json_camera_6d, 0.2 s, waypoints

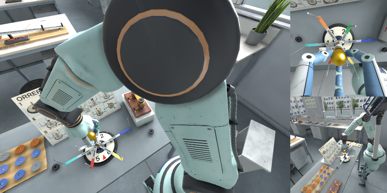R -239 173 532, 0 62 78, 100 2 -2, 39, tips 0 -27 146, 24 14 147, -23 15 146. Base. Camera 1540, 0 -63 -78
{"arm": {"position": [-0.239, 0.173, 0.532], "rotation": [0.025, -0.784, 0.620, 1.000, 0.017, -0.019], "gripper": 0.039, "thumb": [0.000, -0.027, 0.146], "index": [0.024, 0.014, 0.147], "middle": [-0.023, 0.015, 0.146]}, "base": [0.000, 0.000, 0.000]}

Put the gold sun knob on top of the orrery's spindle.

{"arm": {"position": [-0.239, 0.172, 0.530], "rotation": [0.031, -0.782, 0.622, 1.000, 0.021, -0.023], "gripper": 0.024, "thumb": [0.000, -0.020, 0.144], "index": [0.013, 0.009, 0.143], "middle": [-0.016, 0.009, 0.143]}, "base": [0.000, 0.000, 0.000]}
